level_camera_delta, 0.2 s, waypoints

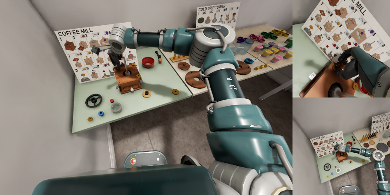R -178 392 486, 0 100 -1, -56 0 83, 29, tips 14 24 124, 24 69 125, 6 69 125, -10 40 66, -21 39 59. Base. Camera 513, 0 84 54, 100 0 0

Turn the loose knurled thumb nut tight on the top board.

R482500473500500500499t502500500i500500500r500500500l500500500 B500500500
